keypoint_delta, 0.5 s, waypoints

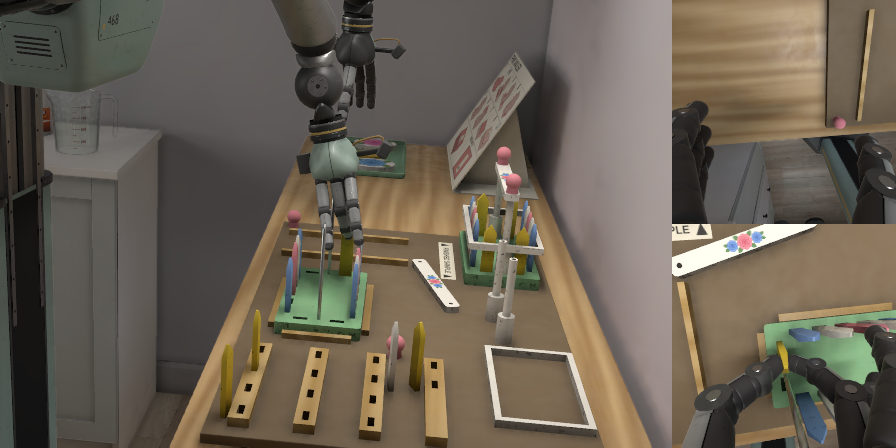R 52 517 1508, 26 96 -14, -11 -11 -99, 0, tips 0 -9 144, 23 77 145, 0 9 146, -23 84 143. L 57 403 1909, 1 100 0, -24 0 -97, 126, tips 0 76 145, 23 -74 147, 0 -74 147, -23 -74 147. Base. Camera 631, 2 32 95, 100 -7 0

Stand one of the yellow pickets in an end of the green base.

R501501500499500505498499496t500498500m500501500r500499500 L500500500501500500501500500 B500500500
